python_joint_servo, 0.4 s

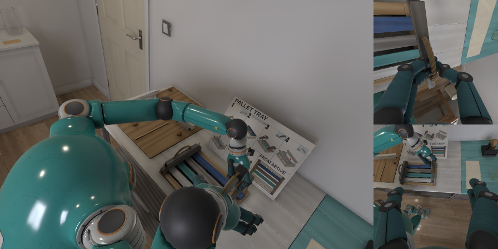R joints 117 135 -37 126 -45 87 -68, 283 -323 1258, 63 25 -73, 31 -95 -6, 126, tips 0 -75 146, 12 74 147, -12 74 147. L joints 112 13 -59 60 -91 80 -16, 516 -210 988, 3 -40 -92, 7 -91 40, 0, tips 0 3 144, 12 -5 145, -12 -3 146. Torso joints 428. Base. Camera 45 -475 1683, 44 61 -66, 85 -51 10
right.servo_j([2.051, 2.350, -0.645, 2.208, -0.781, 1.510, -1.179])
right.gripper.move(0.126)
right.move_thumb(0.000, -0.075, 0.146)
right.move_index(0.012, 0.074, 0.147)
right.move_middle(-0.012, 0.074, 0.147)
left.servo_j([1.952, 0.222, -1.030, 1.049, -1.595, 1.391, -0.277])
left.gripper.move(0.000)
left.move_thumb(0.000, 0.003, 0.144)
left.move_index(0.012, -0.005, 0.145)
left.move_middle(-0.012, -0.003, 0.146)
torso.move(0.428)
base.move(0.000, 0.000, 0.000)

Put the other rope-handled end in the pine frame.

left.servo_j([1.943, 0.210, -1.032, 1.021, -1.589, 1.388, -0.334])
left.move_thumb(0.000, -0.003, 0.140)
left.move_index(0.012, -0.001, 0.143)
left.move_middle(-0.012, 0.004, 0.143)
